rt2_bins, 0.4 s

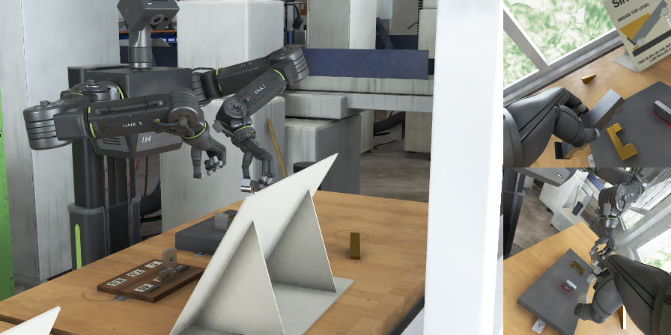R 454 -222 176, -1 6 -100, -10 99 6, 11, tips 15 22 91, 14 56 91, 6 36 62, -8 33 55, -18 33 50. L 456 -28 125, 4 -28 -96, -99 -14 0, 19, tips 13 -22 104, 15 -54 106, 4 -54 105, -10 -53 102, -24 -49 92. Base. Camera 1479 -1513 525, -56 81 -19, 82 57 -1

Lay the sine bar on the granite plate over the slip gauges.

0 128 128 128 128 128 128 218 128 128 128 128 128 128 128 128 128 128 128 128 128 128 128 125 83 113 119 126 127 241 128 128 128 128 128 128 128 128 128 128 128 128 127 128 128 128 128 128
